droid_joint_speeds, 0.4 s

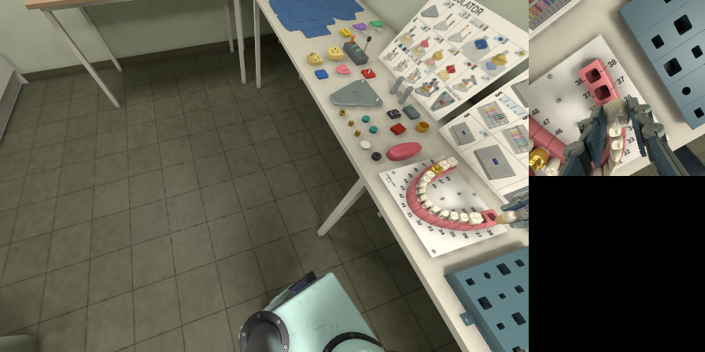R joints -13 28 -9 94 5 59 34, 539 50 142, -1 0 -100, -53 -85 1, 29. Torso joints 345. Base. Camera -47 193 614, 24 43 -87, 87 -49 0

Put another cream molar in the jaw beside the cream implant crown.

[0.02, 0.13, 0.07, -0.14, -0.02, 0.01, -0.24, 0.82, 0.000, 0.000, 0.000, 0.000]
